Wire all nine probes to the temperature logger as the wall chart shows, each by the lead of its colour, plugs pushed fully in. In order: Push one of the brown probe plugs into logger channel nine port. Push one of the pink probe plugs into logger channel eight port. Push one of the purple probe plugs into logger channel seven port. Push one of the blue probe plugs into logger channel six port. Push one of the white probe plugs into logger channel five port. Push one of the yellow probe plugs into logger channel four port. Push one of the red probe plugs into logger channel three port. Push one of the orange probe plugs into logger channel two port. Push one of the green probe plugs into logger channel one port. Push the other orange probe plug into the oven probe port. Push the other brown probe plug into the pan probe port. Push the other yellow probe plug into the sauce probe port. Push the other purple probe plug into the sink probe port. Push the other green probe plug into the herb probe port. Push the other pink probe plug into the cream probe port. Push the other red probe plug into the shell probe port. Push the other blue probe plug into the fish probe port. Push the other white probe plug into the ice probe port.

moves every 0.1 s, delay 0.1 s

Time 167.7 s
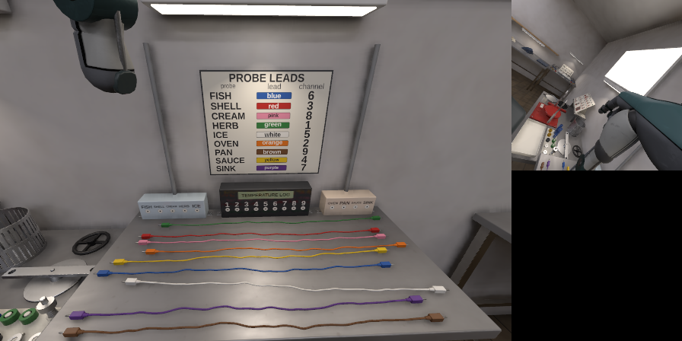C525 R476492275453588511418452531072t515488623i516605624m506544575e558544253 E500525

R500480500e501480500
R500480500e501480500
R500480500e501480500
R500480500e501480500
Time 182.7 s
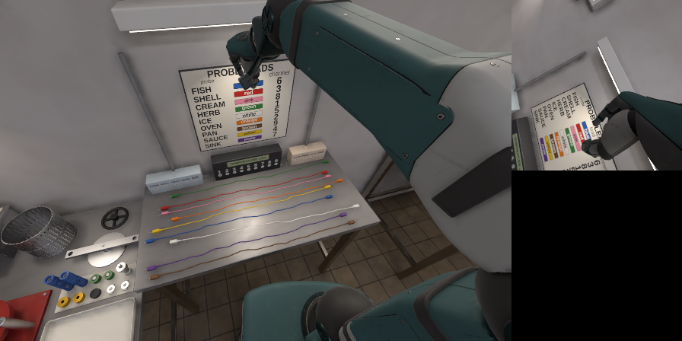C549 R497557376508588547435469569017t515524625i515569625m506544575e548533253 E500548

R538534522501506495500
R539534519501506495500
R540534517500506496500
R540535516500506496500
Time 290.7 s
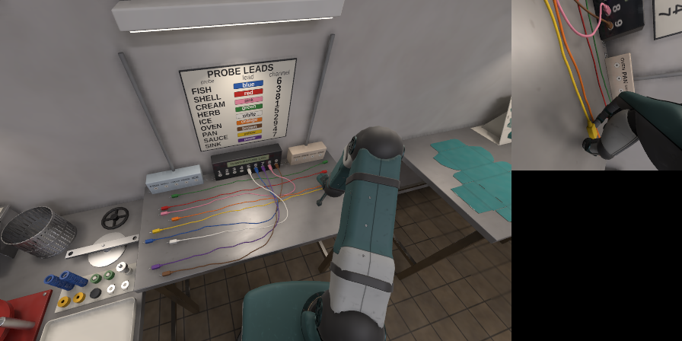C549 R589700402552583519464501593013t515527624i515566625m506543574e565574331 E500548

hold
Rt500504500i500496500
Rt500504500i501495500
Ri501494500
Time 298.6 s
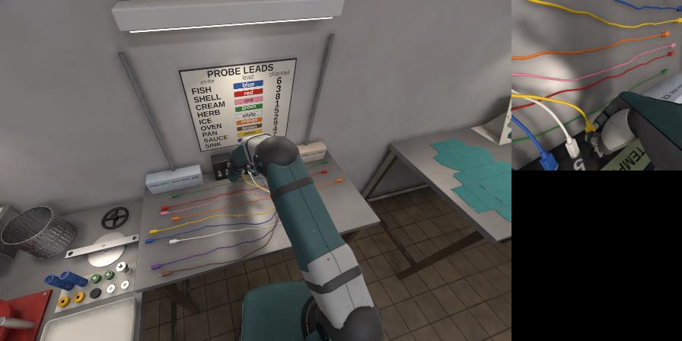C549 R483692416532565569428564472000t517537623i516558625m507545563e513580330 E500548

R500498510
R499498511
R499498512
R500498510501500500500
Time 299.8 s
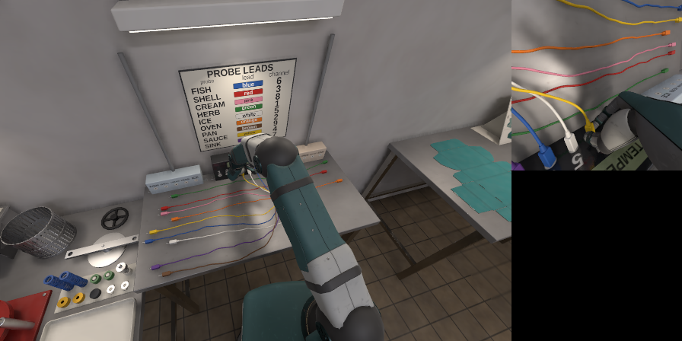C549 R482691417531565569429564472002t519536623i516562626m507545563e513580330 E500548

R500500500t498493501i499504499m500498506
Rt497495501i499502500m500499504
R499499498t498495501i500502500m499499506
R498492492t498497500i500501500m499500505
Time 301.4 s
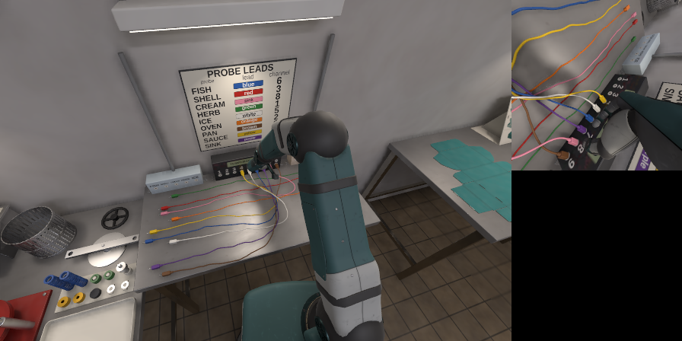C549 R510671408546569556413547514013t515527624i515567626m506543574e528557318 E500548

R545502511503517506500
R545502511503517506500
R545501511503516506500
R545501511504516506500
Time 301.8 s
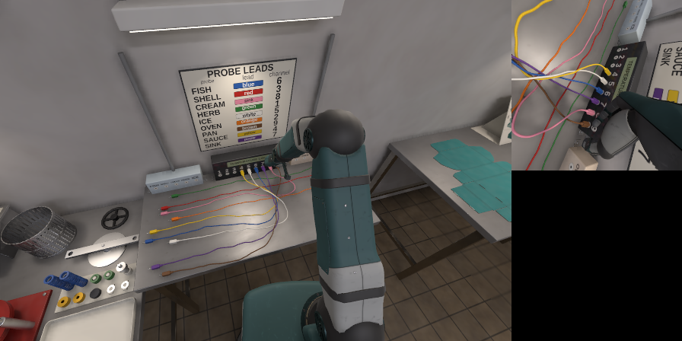C549 R531673413553572545416536541013t515527624i515567626m506543574e535558320 E500548

R546501511504516506500
R546501511504516506500
R546502511504516506500
R547502511505516506500
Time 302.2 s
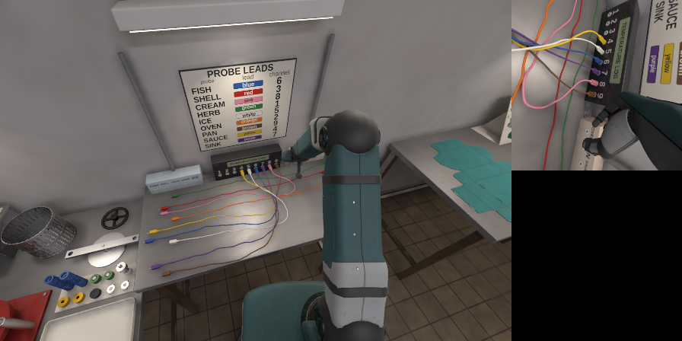C549 R548673417555575536424527560013t515527624i515567626m506543574e544560323 E500548

R548502510505516507500
R547504511505516507500
R546508511505515506500
R543515509506514506500
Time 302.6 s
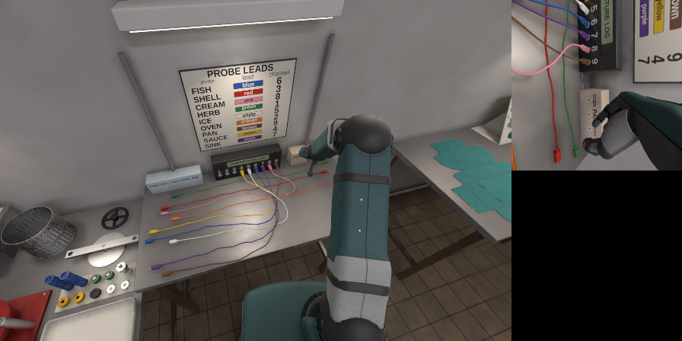C549 R571675423555579527442513580013t515527624i515567626m506543574e552564326 E500548

R538519508506513506500
R531520506505510505500
R524518505503507503500
R516513503502504501500
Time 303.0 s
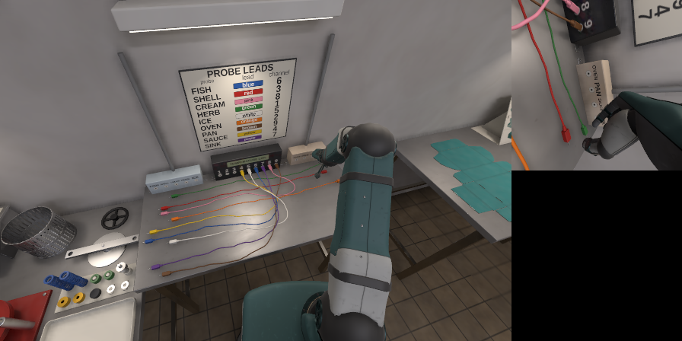C549 R586683426553582523457503590013t515527624i515567626m506543574e560572330 E500548

R511509502501502500500
R506505501
hold
hold
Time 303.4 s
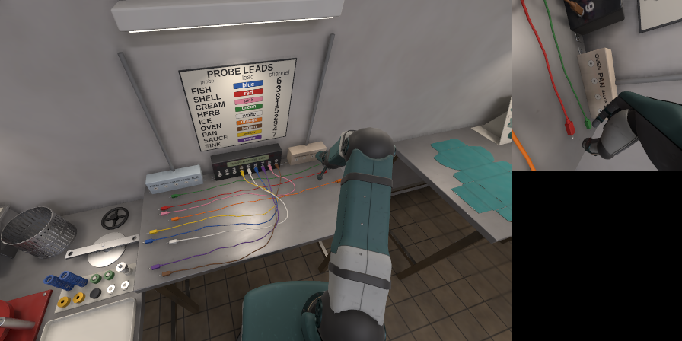C549 R590687427553582522459502591013t515527624i515567626m506543574e562576332 E500548

hold
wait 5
R499511501500501501500
R499521501
R499525502499501501500
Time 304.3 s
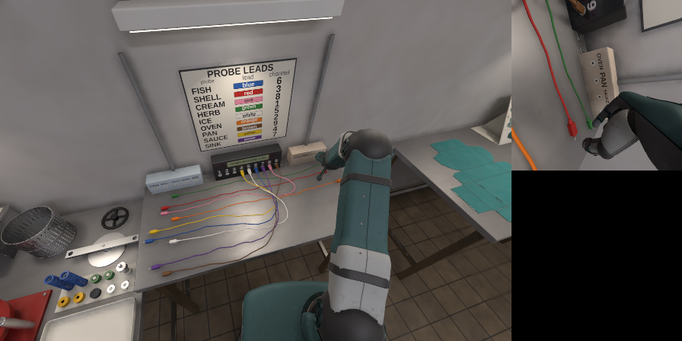C549 R590688427553582522460501592013t515527624i515567626m506543574e563577333 E500548

R499523502
R499519500
R500514500
R500508500
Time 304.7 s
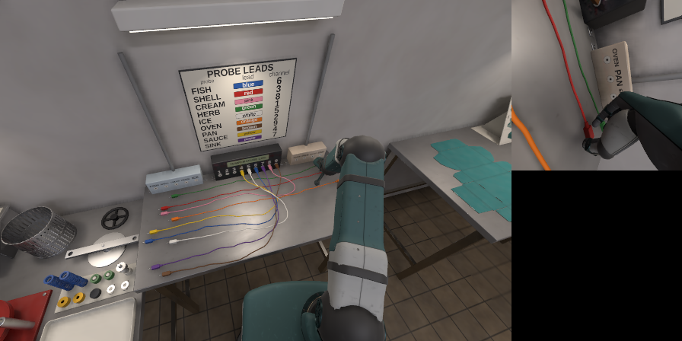C549 R590699427552583521460502592013t515527624i515567626m506543574e563585336 E500548

hold
hold
Rt500504500i500496500
hold
R500503499t500504500i501495500
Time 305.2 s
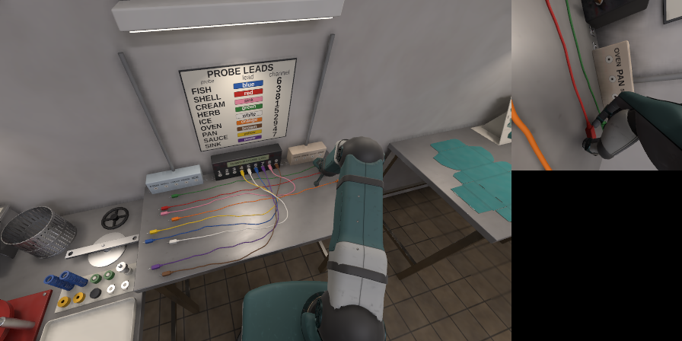C549 R590700428552583522460501592012t515528624i515566625m506543574e564586337 E500548

Rt500504500i501494500
Ri501494500
Rt500504500i501492499
Rt500504500i501491499
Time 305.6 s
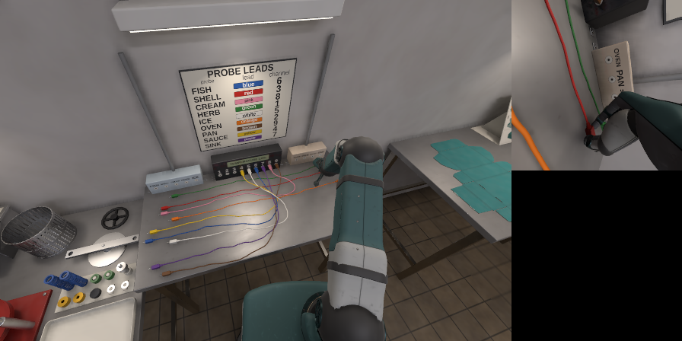C549 R590700428552583522460501592005t515533624i515563626m506543574e563586337 E500548

Ri501492499
Rt500504499i501492498
Rt502517494i504480492m500500498
Rt503528487i506470485m500500497
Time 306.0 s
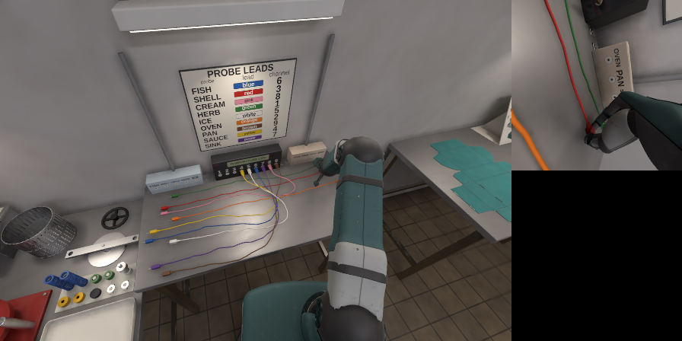C549 R590699428552583522460501592002t515535625i515560627m506543574e563586337 E500548

Rt504531485i507468483m500500497
Rt504531485i506467482m500500497
Rm500500497
Rm500500497
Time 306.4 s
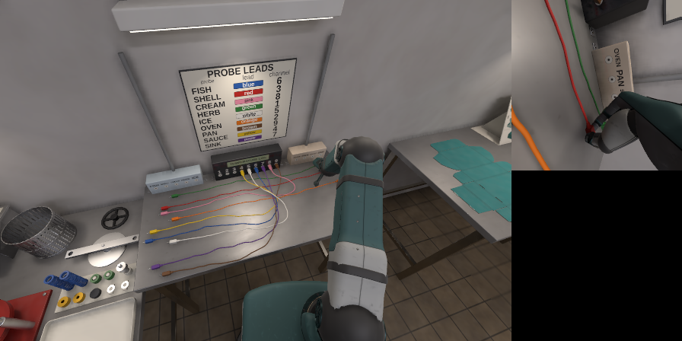C549 R590700428552583522460501592000t515537624i516558626m506544570e563586337 E500548

Rm500500497
hold
R501502498m500500497
R500493498
R498482498499500500500m500500497
R491472498498497499500t504528487i506470485
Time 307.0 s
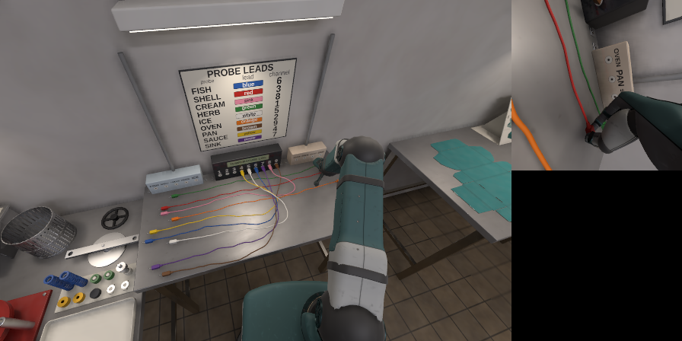C549 R589699427552583521460502592000t515537624i516558626m507544566e563585336 E500548

R483467495497494497500t502521492i504476490m500501498
R476464493496491495500t502514495i503484494m500501498
R470462492495489494500t502515494i503482493
R466463491494487494500t502519493i503478491
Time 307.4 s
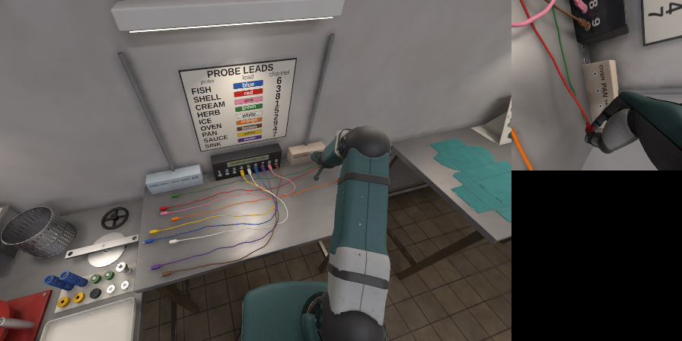C549 R583685426554581523453507588000t515536624i516558626m507545563e559573331 E500548

R464465490494487494500t503523491i504475489
R461469488495486494500t503526489i502472486
R458475487495485494500t507528487i499470484
R456482486495484494500t510531485i504468482
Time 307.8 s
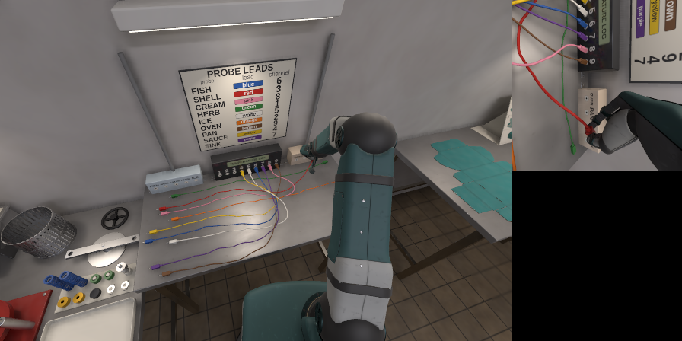C549 R567669421556578528437518576000t511537623i519557626m507545562e551560323 E500548

R455487486495484494500t511531485
R454492485495484494500i506468483
R454497485495484494500t511531485
R453501485496483494500
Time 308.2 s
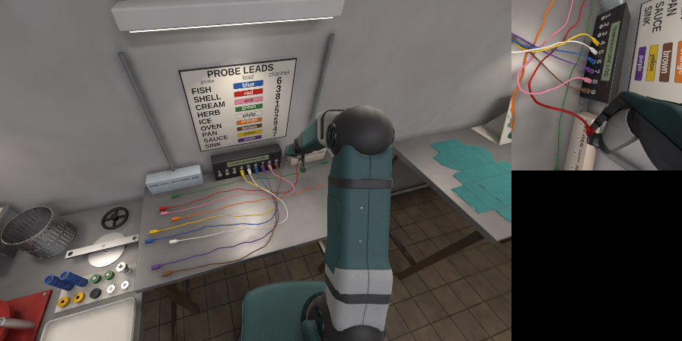C549 R548663415556574536423530557000t512536624i516557626m507545562e543554317 E500548

R453503484497483494500
R454504484497484495500t508529486i506472486
R454505484497484495500t506528487i505473487
R454506484497484495500t504525489i505476489
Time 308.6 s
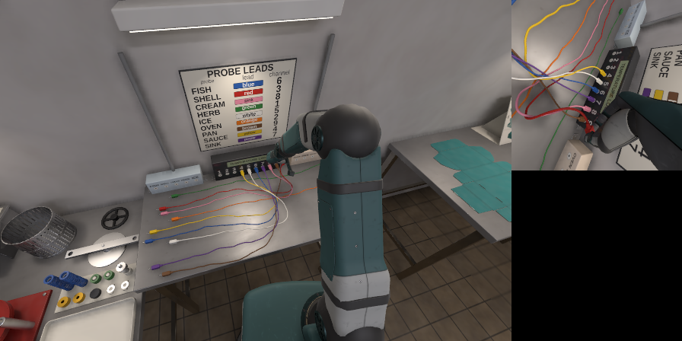C549 R528664408552571547415540535000t517536624i516557626m507545562e536552314 E500548

R454507484497483495500t502522491i504479491
R455508485497483494500t501519493i503482493
R456510486498483495500t501517494i503483494
R457516488498484495500
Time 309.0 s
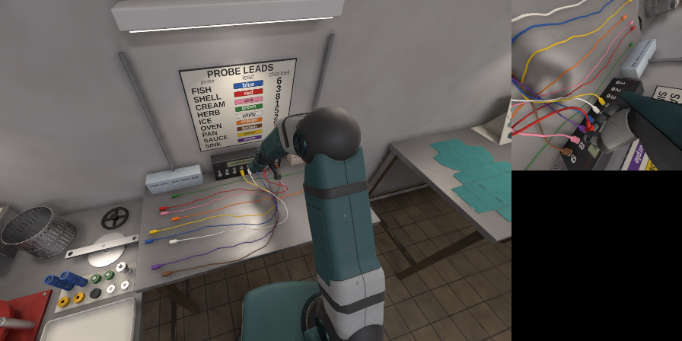C549 R509667402545569556413548510000t519536624i516558626m507545562e528552313 E500548

R458523490498484494500t501520492i504479491
R461530493498484494500t502523490i505476489
R463535496499485495500t502526488i505473487
R467536501499487495500t503529486i506471485
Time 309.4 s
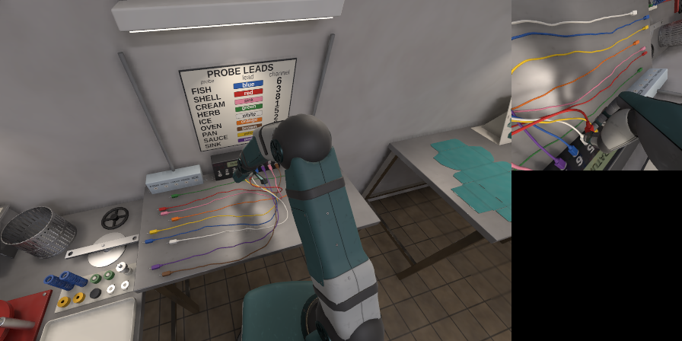C549 R491676398536567565418556488000t518536624i516557626m507545562e519558316 E500548

R471532507499489496500t503532484i507468483
R478523515499493497500
R485514520
R491507519t502531485
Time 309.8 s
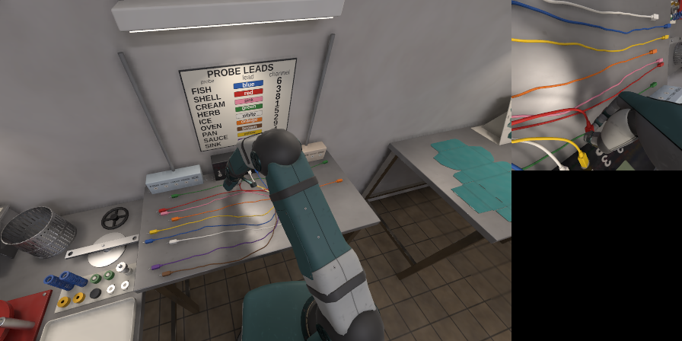C549 R479690401530566569425561474000t518536624i516557626m507545562e511571323 E500548

R495503514
R497501507
R499500502t501529486i506471485
R500500500t500522491i504477490
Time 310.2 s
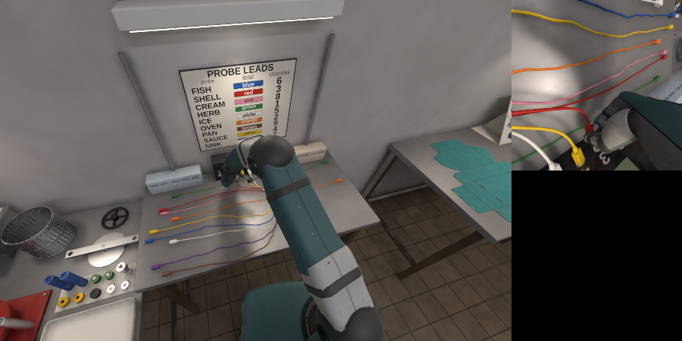C549 R476692408530566569425561474000t518536624i516557626m507545562e509577326 E500548

Rt499514495i503484494
hold
Rt501515495
hold
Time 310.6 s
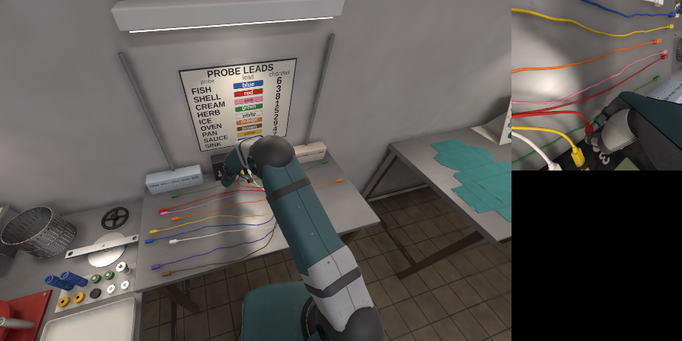C549 R476692408530566569425561474001t516535624i517558626m507545562e509577326 E500548

hold
hold
hold
hold
hold
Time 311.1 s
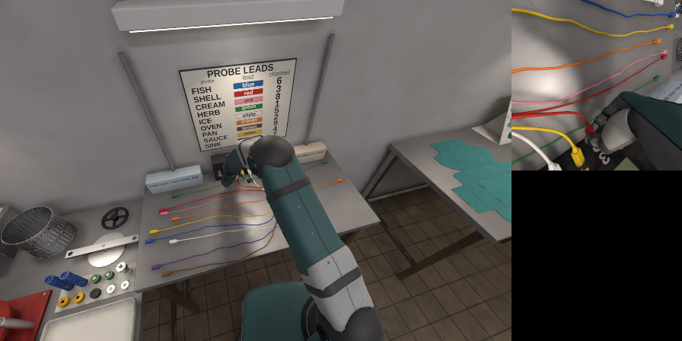C549 R476692408530566569425561474001t515535624i517557626m507545562e509577326 E500548

hold
hold
hold
Rt503516494i502485494
hold
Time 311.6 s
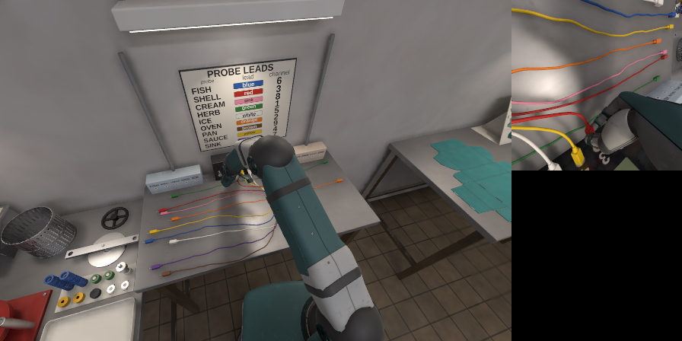C549 R476692408530566569425561474001t515535624i517557626m507545562e509577326 E500548

hold
hold
hold
hold
hold
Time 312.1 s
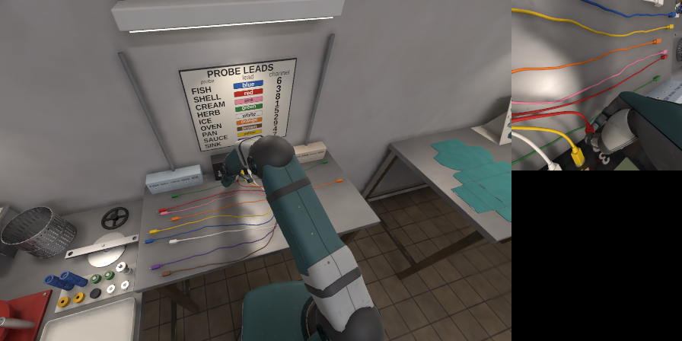C549 R476692408530566569425561474001t516536624i516558626m507545562e509577326 E500548

R499500501500501501500
R498499502501502502500
R498499503501502502500
R498499503
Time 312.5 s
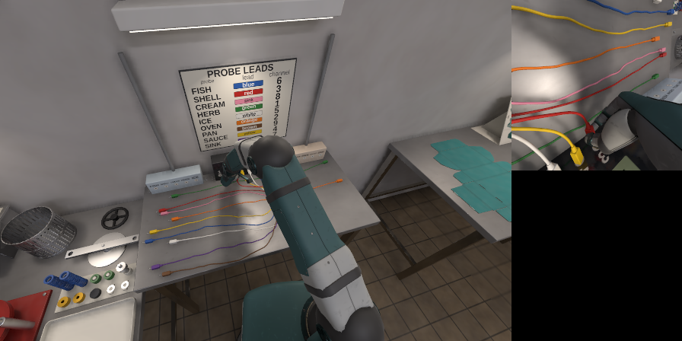C549 R475692408530566569424560476001t516536624i516558626m507545562e509577326 E500548

R498499503500501501500
R498499504
R499500505
R499500505
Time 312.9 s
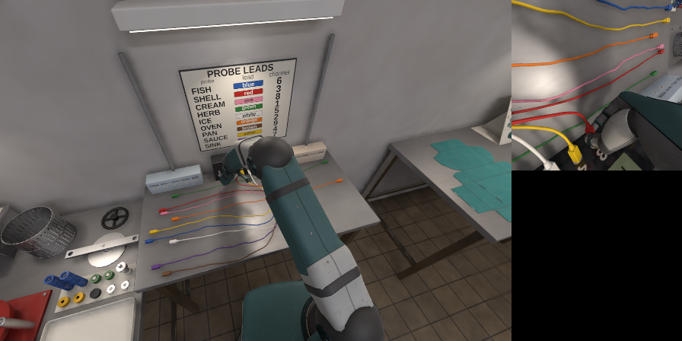C549 R474692410531566569423559477001t516536624i516558626m507545562e509578327 E500548

R499500505
R499500505
R499500504t503519493i503481492
Rt503522492i503478491
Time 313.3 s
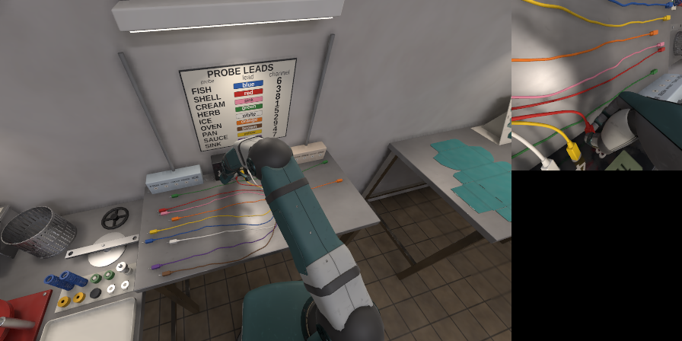C549 R474692412531566568423560477001t517536624i516558626m507545562e509579327 E500548

Rt503525490i504475489
Rt503528487i503472486
Rt503530485i502468483
Rt504531485
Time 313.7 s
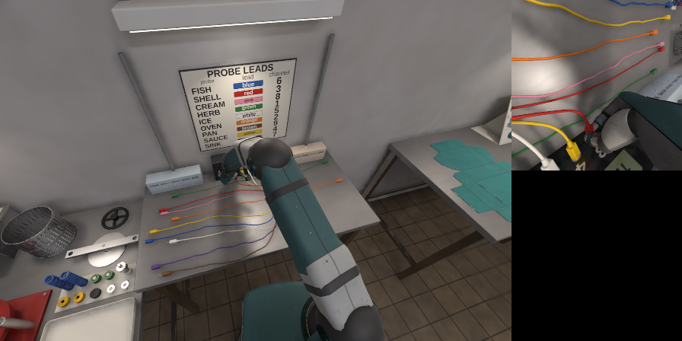C549 R474692412531566569423560477000t517537624i516558626m507545562e509579327 E500548

Rt504531485
R501499502
R501498503
R502497505501500500500
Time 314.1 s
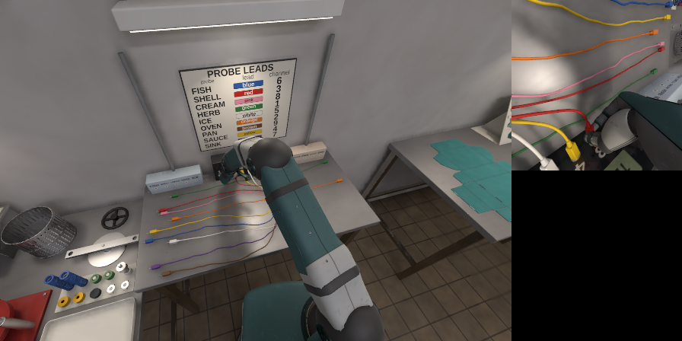C549 R474692412531566569423560477000t517537624i516558626m507545562e509579327 E500548

R502497507
R501497509
R501497510
R501497512501500500500
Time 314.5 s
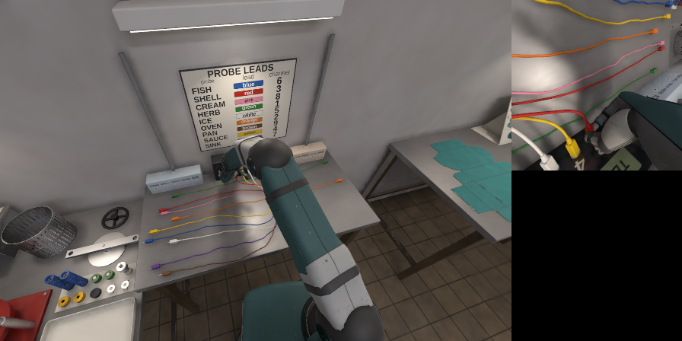C549 R474691414531566569423560477000t518537624i516558626m507545562e509580328 E500548

R501498511
R501498510t500530485i506467482
R502498509
R502498508
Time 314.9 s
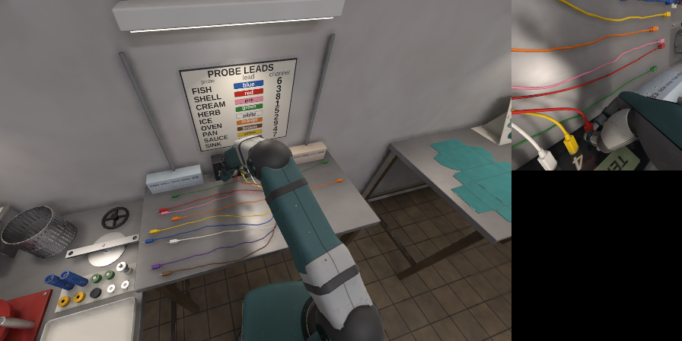C549 R474691415531566568424560477000t520538623i516559626m507545562e509581329 E500548

hold
hold
R501499504t499519492i503476490
R501500501501499500500t500505499i501494499
R501500500t500499500i499501500
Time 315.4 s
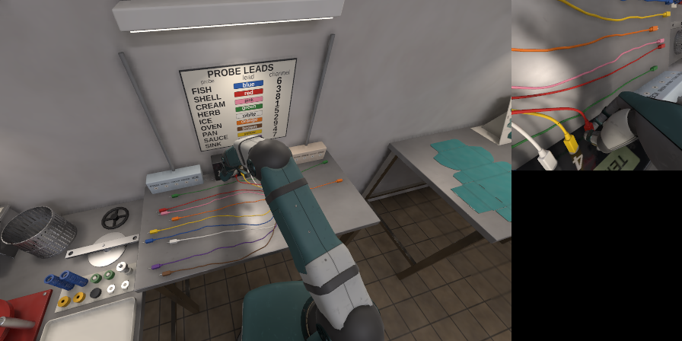C549 R473691415531566569423560477000t520538623i517559626m507545562e509581329 E500548

Rt500497500i499503500
Rt499494500i499505499m500500501
R500500501t497492500i499504498m500499505
Rt496495501i498503499m500499506
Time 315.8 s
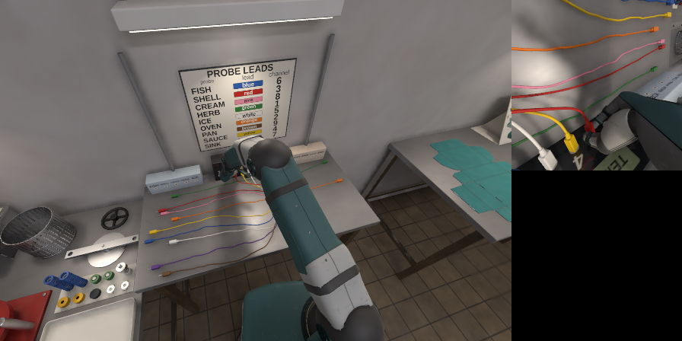C549 R473691415530565569424560476004t520535624i517563626m507545562e509581328 E500548

R499499498t497495501i499503500m500500506
R498492491i499501500m500500504
R497482484500500501500t499498500m500501504
R500473479501502502500m500500502
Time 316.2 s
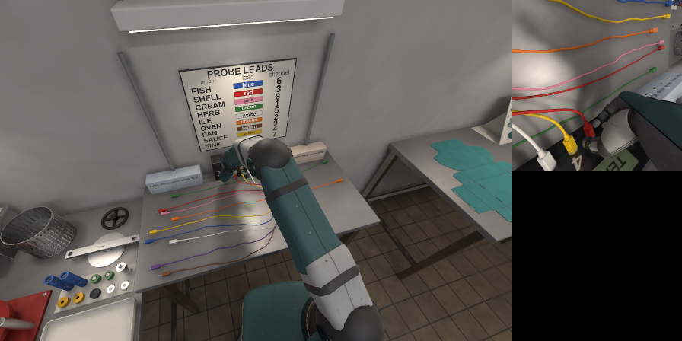C549 R473690413530566569424560476013t516528625i515567626m507544569e509579327 E500548

R506467477501505504500m500500502
R516465477501508505500m499500502
R526468480501511506500
R537480489500514506500m500500502
